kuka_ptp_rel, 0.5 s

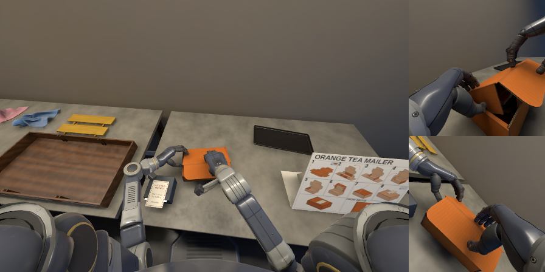R joints -25 -12 -11 122 -18 -59 18, 386 -23 953, 26 8 -96, 91 31 27, 48, tips 15 14 124, 21 78 125, 4 78 125, -13 79 122, -28 81 109. L joints 24 -1 -5 85 77 -71 -59, 451 103 903, 14 -71 -69, -79 35 -51, 43, tips 17 -19 124, 20 -76 125, 4 -78 126, -12 -78 122, -27 -80 109. Torso joints 670. Base. Head 0 52. Camera 106 1 1525, 62 0 -78, 0 -100 0

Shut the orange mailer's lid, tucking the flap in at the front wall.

R: PTP_REL {A1 2.16, A2 -9.89, A3 -0.05, A4 -5.94, A5 -14.62, A6 29.30, A7 12.92}
R: GRIP(46.2)
R: SET_thumb({thumb_x 0.6, thumb_y 1.2, thumb_z 0.1})
L: PTP_REL {A1 0.01, A2 0.04, A3 0.01, A4 -0.06, A5 0.01, A6 -0.02, A7 0.00}
L: GRIP(51.1)
L: SET_thumb({thumb_x -2.1, thumb_y 3.6, thumb_z 0.0})
L: SET_index({index_x 0.2, index_y -2.3, index_z 0.0})
L: SET_ring({ring_x -1.1, ring_y -0.5, ring_z 0.0})
